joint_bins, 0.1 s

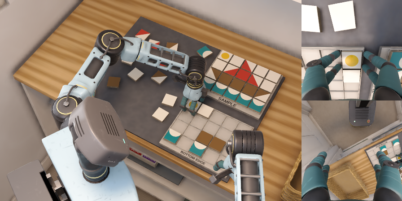R joints -28 134 56 115 -48 88 146, 372 -175 335, 0 0 -100, 0 100 0, 112, tips 19 -66 131, 19 66 131, -19 66 131, -19 -66 131. L joints 90 45 -110 84 -87 70 67, 527 257 38, 0 0 -100, 88 48 0, 53, tips 18 35 130, 19 -34 131, -19 -34 131, -19 34 131. Torso joints 698. Base. Camera -41 -523 1509, 25 50 -83, 87 -50 -4

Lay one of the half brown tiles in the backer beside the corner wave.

128 128 128 128 128 128 128 255 128 128 128 128 128 128 128 128 128 128 128 128 129 129 128 129 128 129 128 122 128 128 128 128 128 128 128 128 128 128 128 128 128 128 128 128
